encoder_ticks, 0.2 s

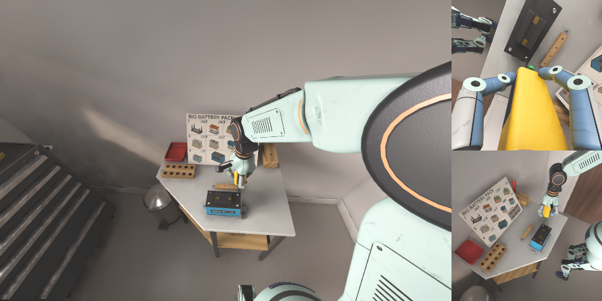R joints -25 13 113 -3 48 27, 388 180 230, 1 0 -100, 100 0 1, 40, tips 0 -26 145, 30 11 146, -22 15 145. Torso joints 308. Base. Camera 49 215 741, 69 5 -72, 7 -100 0
1763,2199,3335,2012,2595,2355,40,0,-26,145,30,11,146,-22,15,145,308,0,0,2048

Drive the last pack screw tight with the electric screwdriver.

1763,2207,3338,2008,2585,2359,25,0,-6,137,-2,-1,131,3,-2,130,307,0,0,2048
